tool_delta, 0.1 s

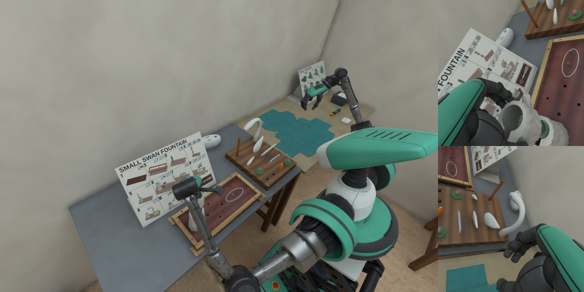R 532 615 1017, 1 100 0, -100 1 -5, 31, tips 15 23 125, 23 69 125, 6 70 125, -10 40 66, -21 39 60. L -62 707 475, -2 100 -1, -3 -1 -100, 55, tips 15 -11 125, 24 -82 125, 6 -80 125, -10 -43 56, -21 -40 52. Base. Camera 889, 3 67 74, 100 -4 0

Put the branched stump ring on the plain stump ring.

R500500500500500500499t500500500i500500500m500500500r500500500l500500500 L500500504500500500485t501487499i500506499m500507498r500500500l500499500 B500500500
